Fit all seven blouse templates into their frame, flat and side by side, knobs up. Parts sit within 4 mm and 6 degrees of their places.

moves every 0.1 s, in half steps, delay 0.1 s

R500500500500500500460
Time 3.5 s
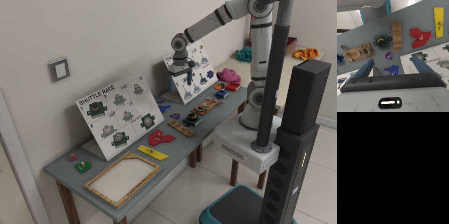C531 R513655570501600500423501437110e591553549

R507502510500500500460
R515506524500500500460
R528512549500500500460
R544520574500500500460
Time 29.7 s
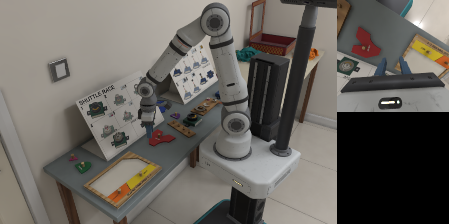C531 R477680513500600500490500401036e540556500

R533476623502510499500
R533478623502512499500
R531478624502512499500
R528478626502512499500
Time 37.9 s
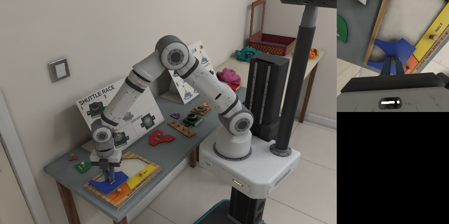C531 R436699462500600500599500489013e501577478

R500502500
hold
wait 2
R500500500
R500502500
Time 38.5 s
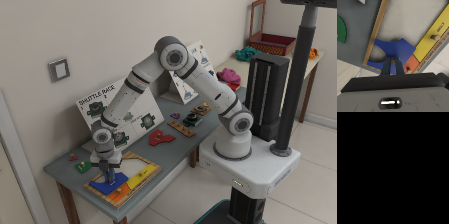C531 R436700462500600500599500489013e500577478

R500506500
R500508500
R500508500
R500508500
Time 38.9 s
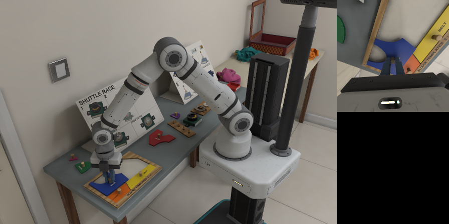C531 R436702461500600500599500489013e500578478

R499506498
R499504498
R499502498
hold
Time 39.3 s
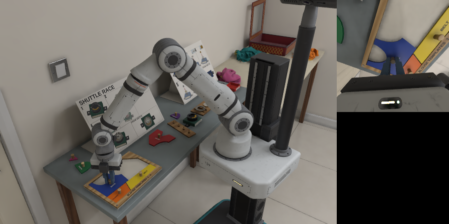C531 R436703461500600500599500489013e499579478

hold
R500500500500500500515
hold
hold
hold
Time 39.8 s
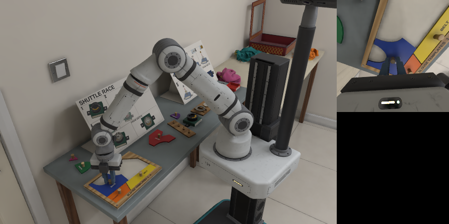C531 R436703461500600500599500489023e499579478

hold
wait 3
R500482500
R503460503
R513440520
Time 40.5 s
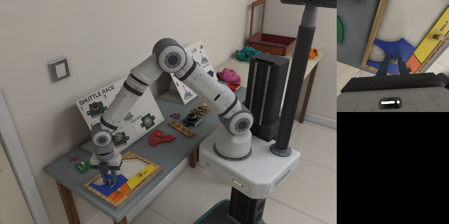C531 R436702461500600500599500489028e499578478

R526434543500498500508
R544452574500496500500
R559478598500494500500
R567494610500492500500
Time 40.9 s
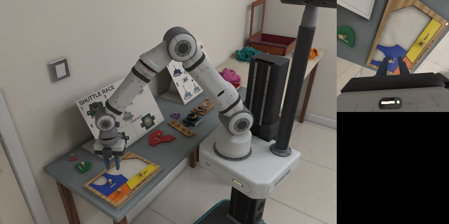C531 R442690470500600500600500491034e509570484

R567498610500492500500
R567502610502492499500
R567504610502492499500
R568504612502492499500
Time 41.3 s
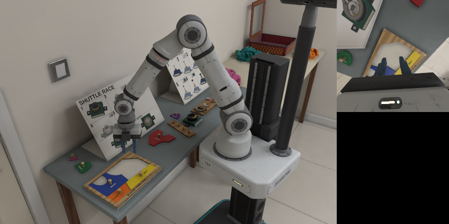C531 R456689494500600499600500497036e519563494

R570504611502492499500
R568506612502492499500
R567506610502494499500
R562508604502494499500
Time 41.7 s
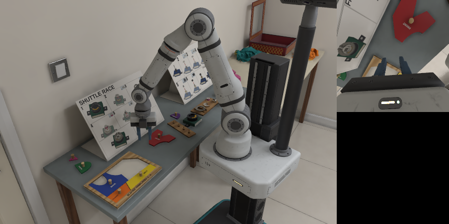C531 R471691517500600499600500503036e527560504

R556512591
R542516569502496499500
R528516547
R513516525
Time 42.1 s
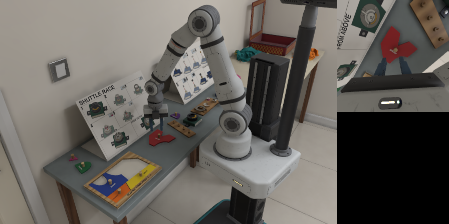C531 R483693536500600499600500506036e531560512

R504514509
hold
R500502500
hold
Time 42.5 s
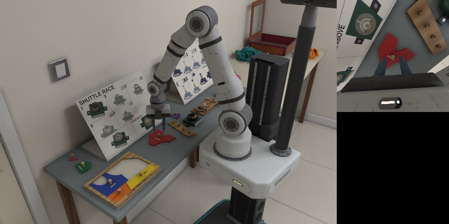C531 R484696540500600500600500506036e530561514

hold
hold
R499512498
R498526496
R498536496
